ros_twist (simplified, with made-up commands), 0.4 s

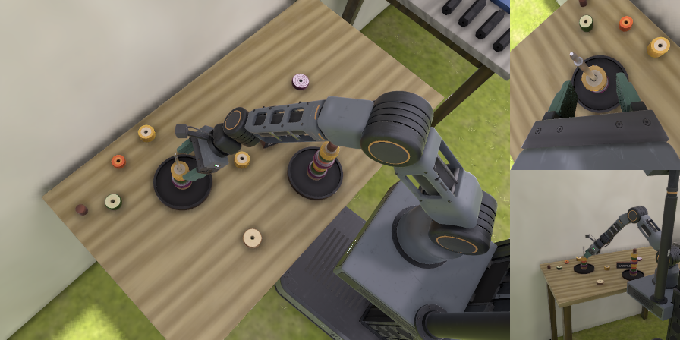R 626 233 128, 43 58 -69, 80 -60 -1, 64. Base. Camera 332 453 1000, 17 -33 -93, -78 -62 8

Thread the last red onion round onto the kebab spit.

twist: {linear: {x: -0.041, y: -0.223, z: 0.025}, angular: {x: -0.01, y: 0.02, z: -0.16}}
gripper: {position: 0.069}
cmd_vel: {linear: {x: 0.000, y: 0.000}, angular: {z: 0.000}}
